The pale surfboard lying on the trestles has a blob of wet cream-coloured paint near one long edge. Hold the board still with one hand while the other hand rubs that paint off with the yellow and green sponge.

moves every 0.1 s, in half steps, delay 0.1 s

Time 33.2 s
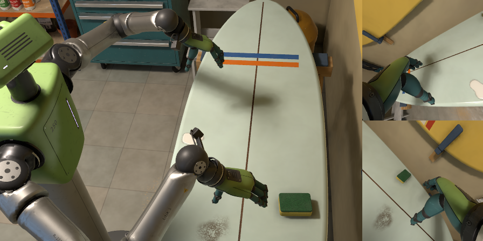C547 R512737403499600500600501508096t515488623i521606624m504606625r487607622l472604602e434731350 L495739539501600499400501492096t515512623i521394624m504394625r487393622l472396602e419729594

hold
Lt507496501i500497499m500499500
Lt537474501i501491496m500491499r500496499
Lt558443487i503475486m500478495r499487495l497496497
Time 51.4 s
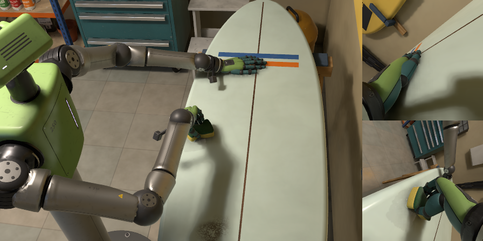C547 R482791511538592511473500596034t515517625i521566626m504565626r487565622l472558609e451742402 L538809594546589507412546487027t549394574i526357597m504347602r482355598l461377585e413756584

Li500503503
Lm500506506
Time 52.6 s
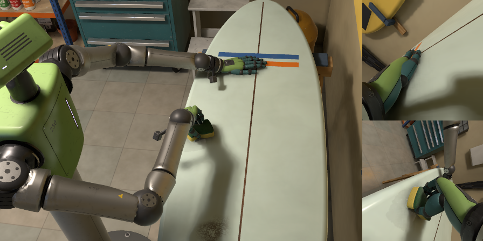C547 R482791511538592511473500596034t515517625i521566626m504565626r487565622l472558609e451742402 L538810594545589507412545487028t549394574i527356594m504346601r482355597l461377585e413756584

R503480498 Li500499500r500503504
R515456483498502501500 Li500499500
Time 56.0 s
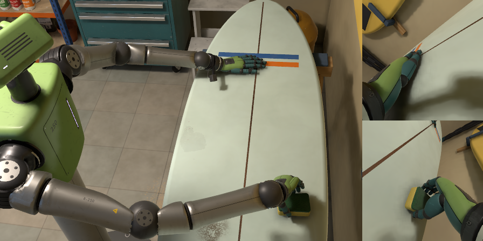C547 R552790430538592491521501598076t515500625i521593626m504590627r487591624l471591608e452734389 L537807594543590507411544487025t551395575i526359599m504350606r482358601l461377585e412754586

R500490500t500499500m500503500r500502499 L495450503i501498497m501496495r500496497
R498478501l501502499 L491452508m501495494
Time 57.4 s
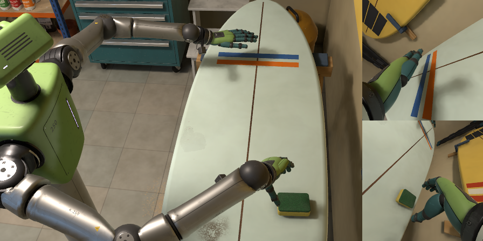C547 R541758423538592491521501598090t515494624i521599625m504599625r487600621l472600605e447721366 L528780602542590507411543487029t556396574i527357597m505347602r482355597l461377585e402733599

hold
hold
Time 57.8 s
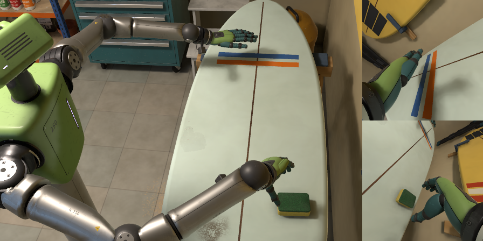C547 R541758423538592491521501598090t515494624i521599625m504599625r487600621l472600605e447721366 L528780602542590507411543487029t556396574i527357597m505347602r482355597l461377585e402733599

hold
hold
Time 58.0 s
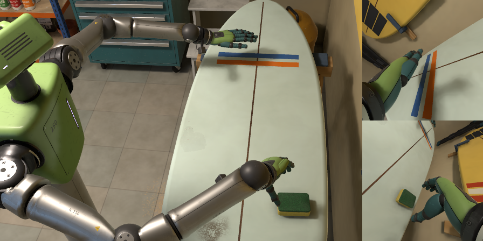C547 R541758423538592491521501598090t515494624i521599625m504599625r487600621l472600605e447721366 L528780602542590507411543487029t556396574i527357597m505347602r482355597l461377585e402733599

hold
hold
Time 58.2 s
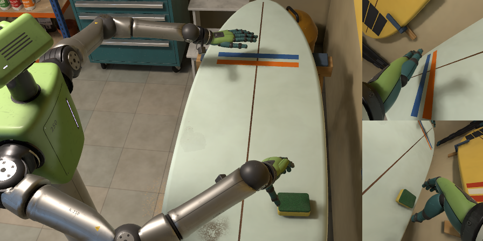C547 R542758423538592491521501598090t515494624i521599625m504599625r487600621l472600605e447721366 L528780602542590507411543487029t556396574i527357597m505347602r482355597l461377585e402733599

hold
hold
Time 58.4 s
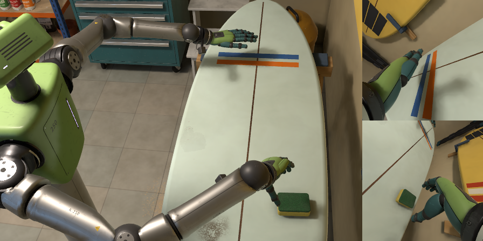C547 R542758423538592491521501598090t515494624i521599625m504599625r487600621l472600605e447721366 L528780602542590506411543487029t556396574i527357597m505347602r482355597l461377585e402733599

hold
hold
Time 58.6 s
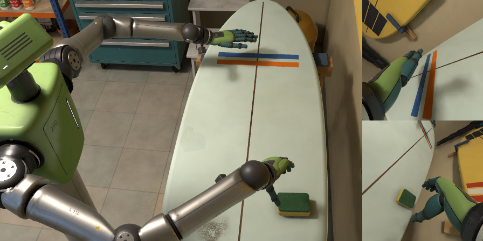C547 R542758423538592491521501598090t515494624i521599625m504599625r487600621l472600605e447721366 L528780602542590506411543487029t556396574i527357597m505347602r482355597l461377585e402733599

hold
hold
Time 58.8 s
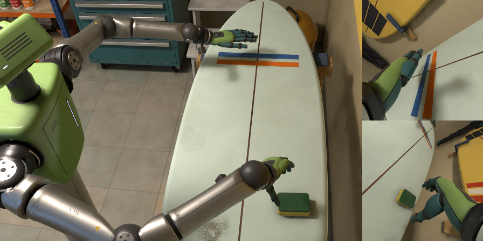C547 R542758423538592491521501598090t515494624i521599625m504599625r487600621l472600605e447721366 L528780602542590506411543487029t556396574i527357597m505347602r482355597l461377585e402733599

done
